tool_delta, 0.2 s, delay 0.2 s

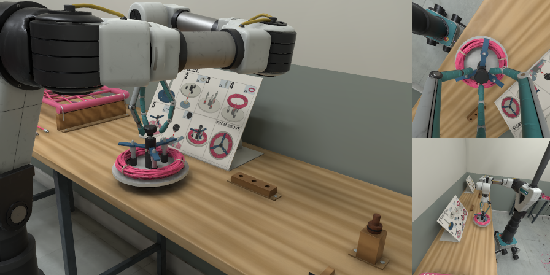R -145 369 1045, 0 100 0, 55 0 84, 47, tips 0 -29 199, 26 15 200, -26 15 200. Camera 522, 1 35 94, 100 -2 0

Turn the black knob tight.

R500500500500501385492t500504500i496497500m505498500
